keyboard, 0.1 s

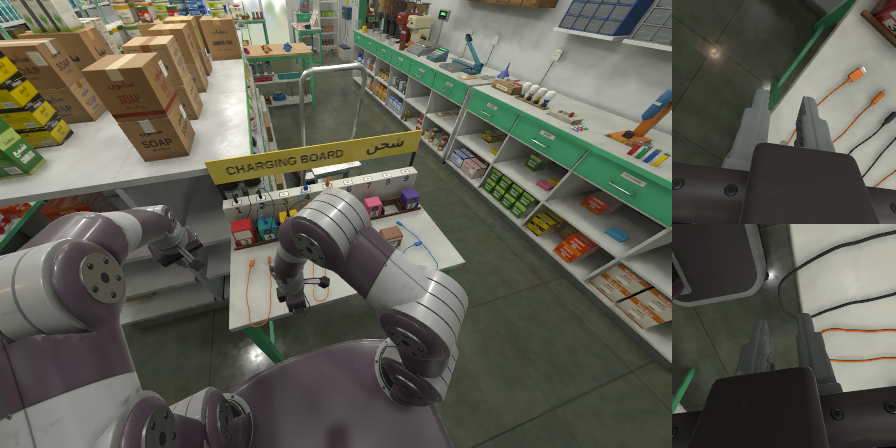R -117 693 282, 0 100 0, -29 0 96, 24. L -417 543 353, -23 95 23, 72 1 69, 25. Base. Camera 776, 0 74 67, 100 0 0

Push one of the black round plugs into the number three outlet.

-
